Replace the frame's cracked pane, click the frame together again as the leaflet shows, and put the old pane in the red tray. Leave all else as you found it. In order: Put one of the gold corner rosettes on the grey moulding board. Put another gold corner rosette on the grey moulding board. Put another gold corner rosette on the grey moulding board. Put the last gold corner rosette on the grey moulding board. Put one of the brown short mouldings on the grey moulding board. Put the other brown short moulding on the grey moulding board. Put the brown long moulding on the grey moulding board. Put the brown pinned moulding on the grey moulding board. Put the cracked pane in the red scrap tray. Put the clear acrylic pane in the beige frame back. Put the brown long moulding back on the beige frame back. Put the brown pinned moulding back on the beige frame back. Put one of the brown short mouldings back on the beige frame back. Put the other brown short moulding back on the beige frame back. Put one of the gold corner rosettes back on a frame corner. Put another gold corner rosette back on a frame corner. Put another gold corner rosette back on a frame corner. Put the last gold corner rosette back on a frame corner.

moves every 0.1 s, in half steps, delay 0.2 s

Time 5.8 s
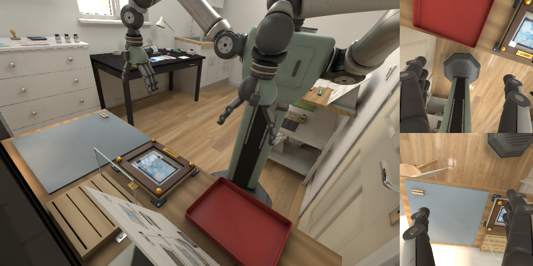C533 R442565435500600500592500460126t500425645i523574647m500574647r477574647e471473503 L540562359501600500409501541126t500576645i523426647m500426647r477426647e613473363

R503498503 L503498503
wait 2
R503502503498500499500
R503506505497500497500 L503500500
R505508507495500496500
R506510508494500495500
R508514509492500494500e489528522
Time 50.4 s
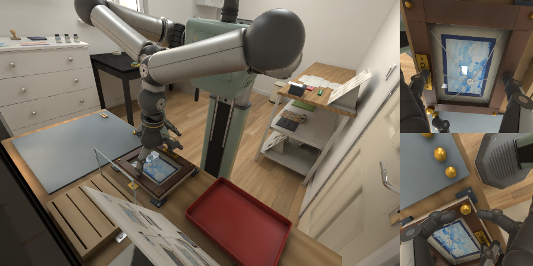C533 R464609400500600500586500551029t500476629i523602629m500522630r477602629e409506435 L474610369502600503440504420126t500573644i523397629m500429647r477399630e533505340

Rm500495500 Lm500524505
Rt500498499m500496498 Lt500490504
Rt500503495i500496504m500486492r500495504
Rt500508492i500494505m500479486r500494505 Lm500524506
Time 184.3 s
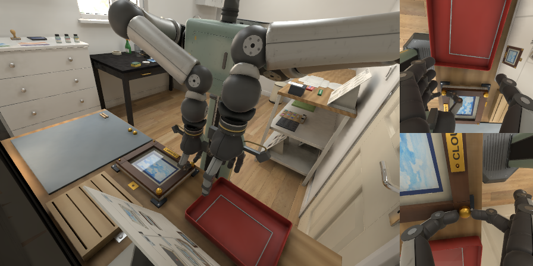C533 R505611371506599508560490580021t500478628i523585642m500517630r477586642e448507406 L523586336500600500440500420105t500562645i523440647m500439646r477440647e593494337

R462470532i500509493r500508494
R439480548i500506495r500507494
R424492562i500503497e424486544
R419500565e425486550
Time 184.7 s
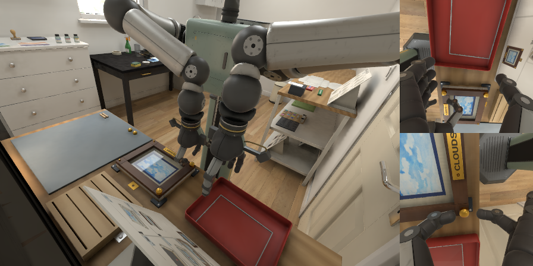C533 R501606374506599508559490580031t500474629i523599632m500523630r477596635e443504409 L523586336500600500440500420105t500562645i523440647m500439646r477440647e593494337

R419500562i500501499r500504496
R420498564
R419498565i500503498
R420498564i500504497
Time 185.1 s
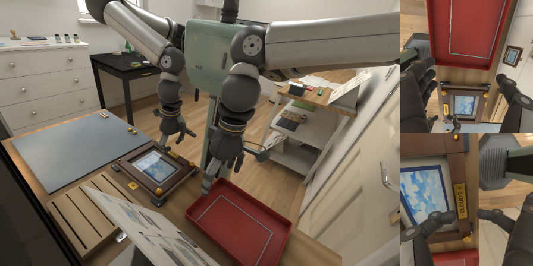C533 R484605387506599508560490580031t500475629i523599632m500523630r477599632e426501420 L523586336500600500440500420105t500562645i523440647m500439646r477440647e594495337

R417498563i500502498e440490574
R419498565
R419500565i500501499
R420500564
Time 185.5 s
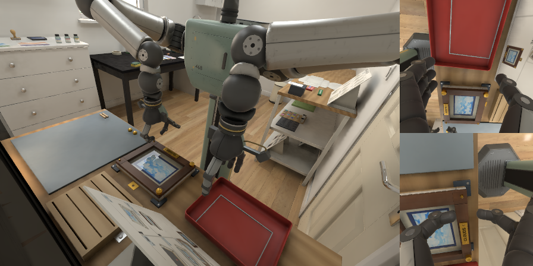C533 R466605400506600508559490580031t500475629i523602630m500523630r477599632e411499436 L523586336500600500440500420105t500562645i523440647m500439646r477440647e594495337

R420502564
R426514558e465510581
R435530551503500500500e472514564
R460540533
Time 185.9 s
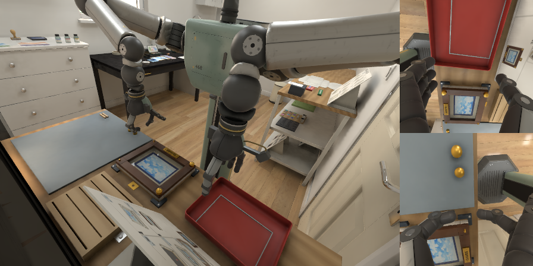C533 R446606415507600508560490580031t500475629i523601630m500523630r477599632e397500461 L523586336500600500440500420105t500562645i523440647m500439646r477440647e594495337

R485540513
R498526504
hold
hold
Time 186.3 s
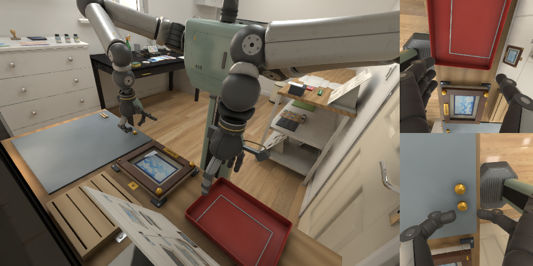C533 R439613421507599509560489580031t500475629i523601630m500523630r477599632e395504465 L522586336500600500440500420105t500562645i523440647m500439646r477440647e594495337

hold
hold
hold
R502500499
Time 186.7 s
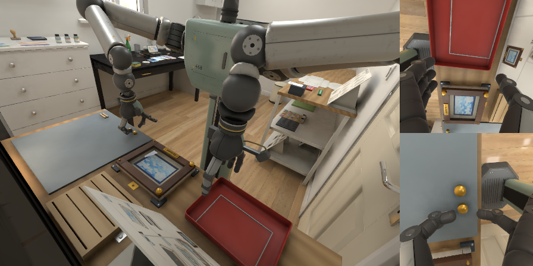C533 R439614421506599509560489580031t500475629i523601630m500523630r477599632e395505464 L523586336500600500440500420105t500562645i523440647m500439646r477440647e594495337

hold
hold
R501498502
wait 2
R499512498t500503500i500501499m500497500r500503497
R499524496t500505500m500495500
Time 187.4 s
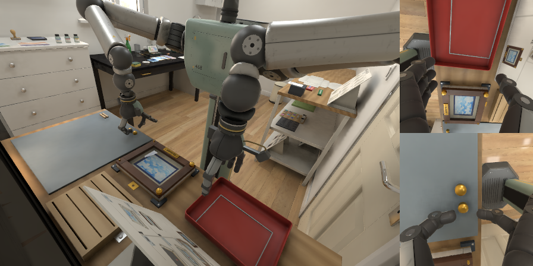C533 R439614421506599509560489580031t500475629i523601630m500523630r477599632e395505464 L523586336500600500440500420105t500562645i523440647m500439646r477440647e594495337

R500524500
R501514502t500504500m500495500
R502506503t500503500m500495500r500504496
R502502503m500495500
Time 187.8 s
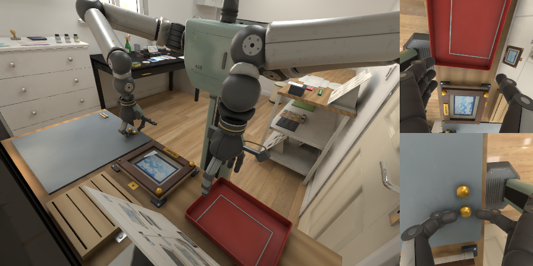C533 R439618420506599509560489580024t500478629i523601631m500520630r477598633e395508462 L523586336500600500440500420105t500562645i523440647m500439646r477440647e594495337

Rt500502500m500495500
Rt500503500m500495500
Rt500499501m500499500
Rt500503499i500501499m500492496r500503497
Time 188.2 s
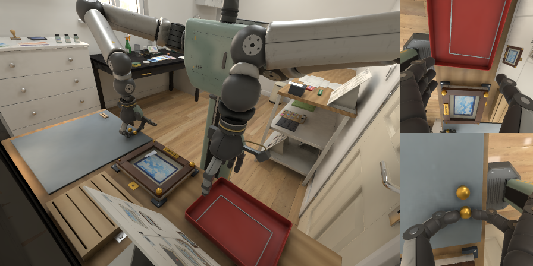C533 R439619420506599509560490580016t500481628i523601631m500515631r477598633e395508462 L523586336500600500440500420105t500562645i523440647m500439646r477440647e594495337

Rt500508495i500498502m500485490r500501500
Rt500512493i500494505m500480486r500497502
Ri500493506m500482488r500495504
Rt500512494i500492506m500483490r500494505
Rt500513494m500481489r500493505
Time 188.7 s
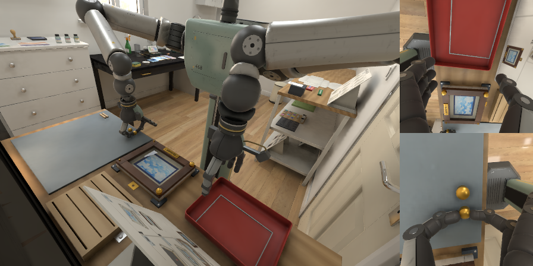C533 R439619420506599509560489580012t500482628i523598633m500512629r477597634e395508462 L523586336500600500440500420105t500562645i523440647m500439646r477440647e594495337

Ri500496502
Rt500513493
R500492503m500480488r500496502
R500482503
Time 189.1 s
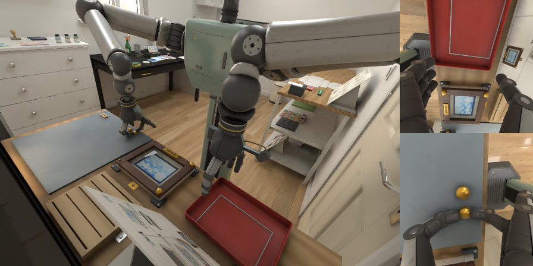C533 R439619420506599509560489580012t500483628i523588640m500512630r477590639e395508462 L523586336500600500440500420105t500562645i523440647m500439646r477440647e594495337

R501458502i500504498r500496502
R503438498r500495503
R503436473e512458496
R503450449500502500500e520466469
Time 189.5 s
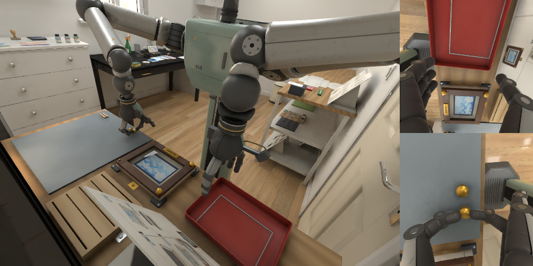C533 R439615420506599509560489580012t500483628i523585643m500512630r477585642e395506463 L523586336500600500440500420105t500562645i523440647m500439646r477440647e594495337

R504472423e524482444
R506492408500502500500e530496425
R507500402500502500500e534502420
R508498404500504500500i500499501e536506423
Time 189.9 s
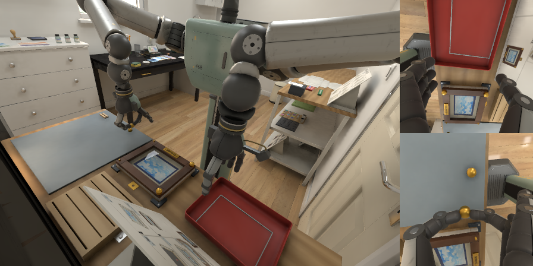C533 R439604410506599508560489579012t500483628i523589640m500512630r477582644e399499458 L523586336500600500440500420105t500562645i523440647m500439646r477440647e594495337

R507498407e540506428
R506500405498502501500e542506431
R505502406i500500499e546510430
R505506413498502501500e547516435
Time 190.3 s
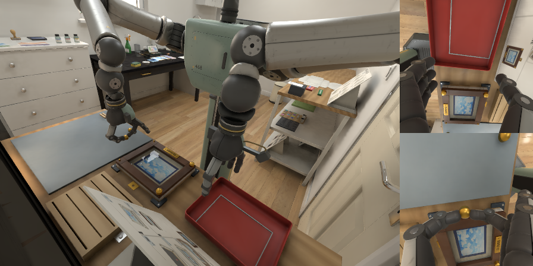C533 R441604389507599509562488578012t500483628i523588640m500512630r477581644e407499442 L523586336500600500440500420105t500562645i523440647m500439646r477440647e594495337

R503520446e532520455
R501528474
R501520494
hold
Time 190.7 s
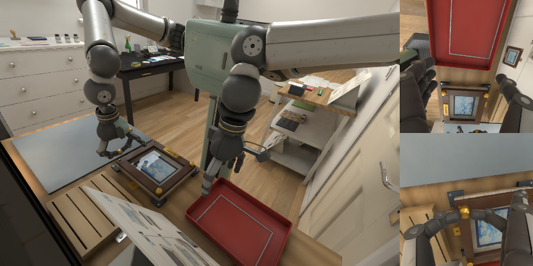C533 R442607370507599509563489577012t500483628i523584643m500512630r477581644e416503427 L523586335500600500440500420105t500562645i523440647m500439646r477440647e594495337

R500498503497500500500
hold
hold
hold
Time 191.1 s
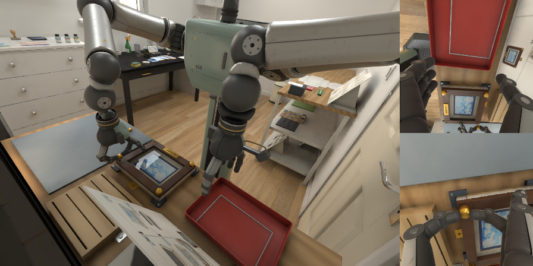C533 R442609370507599508563489577012t500483628i523584643m500512630r477581644e416504427 L523586336500600500440500420105t500562645i523440647m500439646r477440647e594495337

hold
R498498504
R499498506
hold
hold
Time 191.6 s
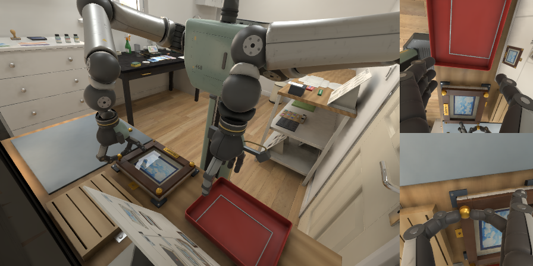C533 R442609370507599508563490577012t500483628i523584643m500512630r477581644e416504428 L523586336500600500440500420105t500562645i523440647m500439646r477440647e594495337

hold
R497500500
R497502500
R498506501
R498506501
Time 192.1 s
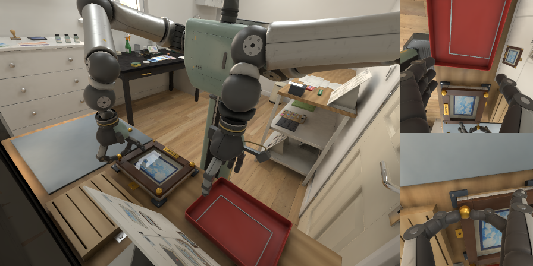C533 R441609369507599508563490577012t500483628i523584643m500512630r477581644e416504428 L523586336500600500440500420105t500562645i523440647m500439646r477440647e594495337

R500504500
R501502502
R502502503
hold
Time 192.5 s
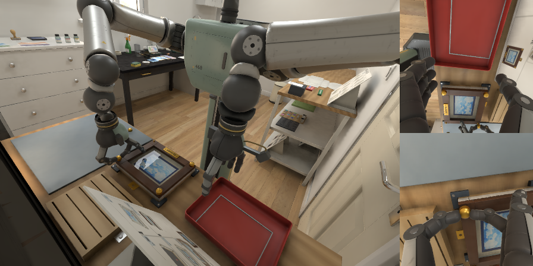C533 R441610369507599508563490577012t500483628i523584643m500512630r477581644e416505427 L523586336500600500440500420105t500562645i523440647m500439646r477440647e594495337

R501500504
R498504504
R500508503
R500508503
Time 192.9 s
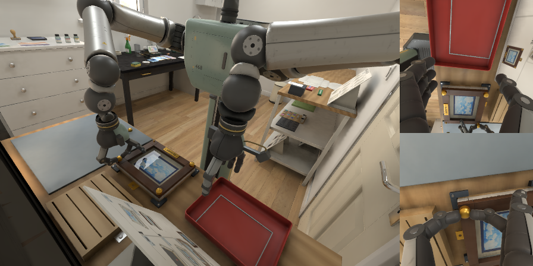C533 R442611369507599508563490577012t500483628i523584643m500512630r477581644e416505427 L523586336500600500440500420105t500562645i523440647m500439646r477440647e594495337

R500508503
R500510503
hold
hold
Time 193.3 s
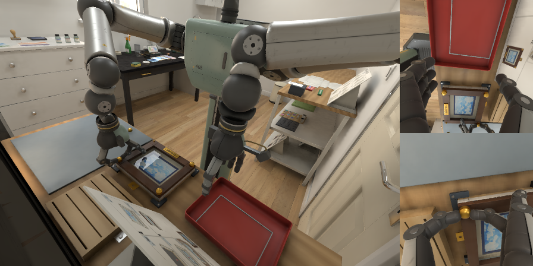C533 R442612369507599508563490577012t500483628i523584643m500512630r477581644e416506427 L523586336500600500440500420105t500562645i523440647m500439646r477440647e594495337

R500504503
R500500503
R500496503
R500494503
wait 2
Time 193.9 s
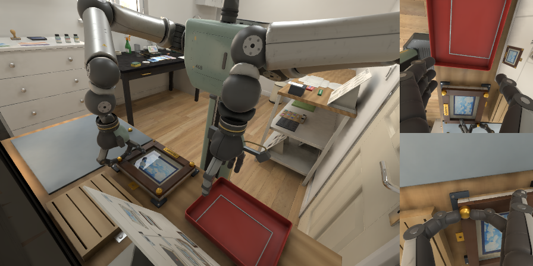C533 R442612369507599508563490577012t500483628i523584643m500512630r477581644e416506427 L523586336500600500440500420105t500562645i523440647m500439646r477440647e594495337

Rt500507496i500503499m500489494
Rt500500499i500501500m500499500
R500498503t500499500m500501500
Ri500498501
Rt500499500m500501499
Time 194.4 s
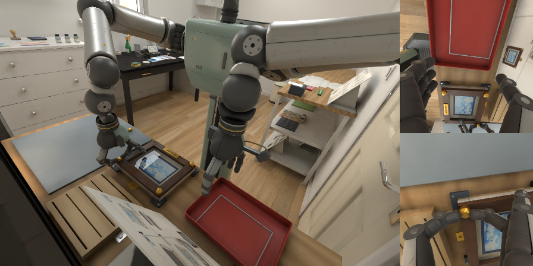C533 R442612369507599508563490577013t500482628i523585643m500513631r477581644e416506427 L523586336500600500440500420105t500562645i523440647m500439646r477440647e594495337

R500498503t500498500i500499500m500501499r500501499
R501496504t500494500i500504498m500506499r500505497
R501492504t500490500i500512492m500510499r500512493
R500484503t500493501i500513491m500509500r500513491
R499478506t500497501r500512492
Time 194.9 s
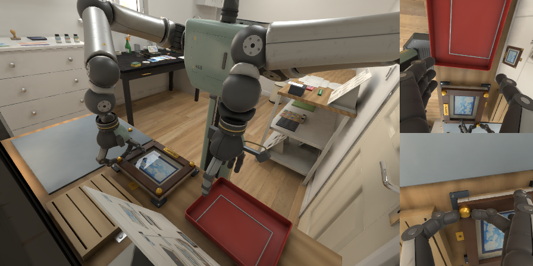C533 R442611369507599508563490577020t500479628i523585642m500517630r477584643e416506427 L523586336500600500440500420105t500562645i523440647m500439646r477440647e594495337

R496472522i500509492m500502501
R492468545i500508494r500506495
R486476571500498500500t500501500
R484492592r500504497
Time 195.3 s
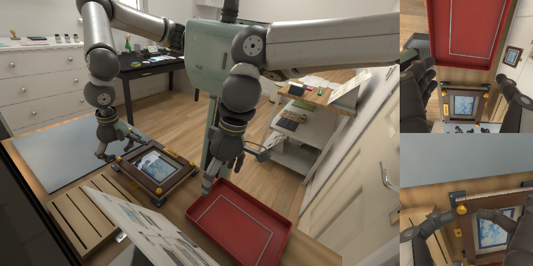C533 R441606372507599508563490577032t500474629i523597633m500524631r477596635e415503429 L523586336500600500440500420105t500562645i523440647m500439646r477440647e594495337

R483498600i500501499
R483500600502498499500e460490572
R482498599r500504496
R483498598500498500500
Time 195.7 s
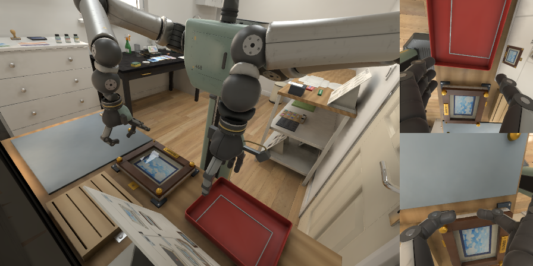C533 R437605394507599508562490578032t500475629i523602630m500524631r477600632e403499448 L523586336500600500440500420105t500562645i523440647m500439646r477440647e594495337

R483498598500498500500
R485502599502498499500
R486516588502498499500
R488534577
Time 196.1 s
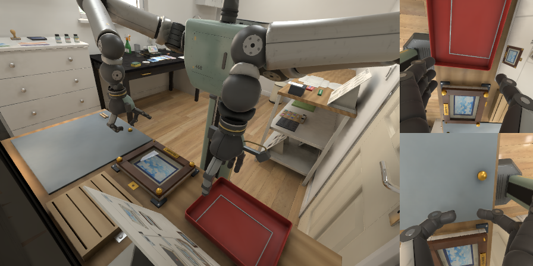C533 R434604412506600507561490579032t500475629i523602629m500524631r477602629e397499462 L523586336500600500440500420105t500562645i523440647m500439646r477440647e594495337

R494542546503498500500e489520520
R497538520
R501522504
hold
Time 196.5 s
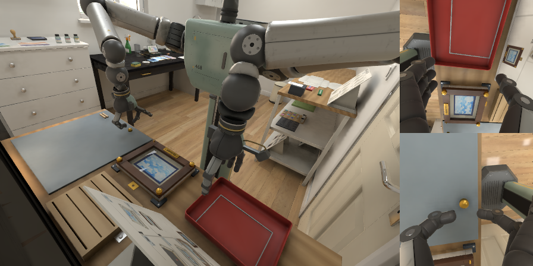C533 R432612425507599508560489580032t500475629i523602629m500524631r477603629e393503474 L522586336500600500440500420105t500562645i523440647m500439646r477440647e594495337

hold
R501498502
hold
hold
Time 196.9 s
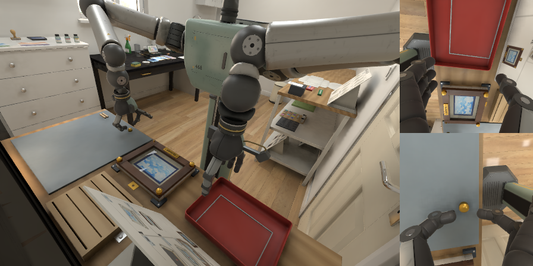C533 R432614426506599509560489580032t500475629i523602629m500524631r477603629e393505473 L523586336500600500440500420105t500562645i523440647m500439646r477440647e594495337

R502500499
hold
R502498499
hold
hold
